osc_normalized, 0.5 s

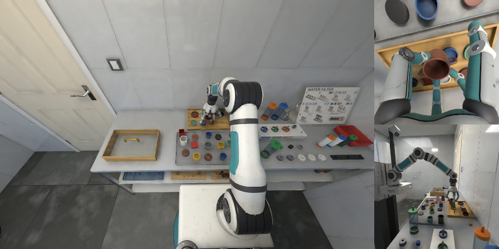R 686 8 98, -1 -1 -100, 91 41 -1, 54, tips 0 -34 146, 92 -30 144, 21 28 146, -21 29 146, -92 -30 144. Base. Camera 20 186 820, 64 -1 -77, -1 -100 0

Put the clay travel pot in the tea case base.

[0.517, 0.447, -0.026, 0.006, -0.004, -0.201, 0.50, 0.000, 0.000, 0.000, 0.000, 0.000, 0.000, 0.000, 0.000, 0.000, 0.000, 0.000, 0.000, 0.000, 0.000, 0.000, 0.000, 0.000, 0.000]
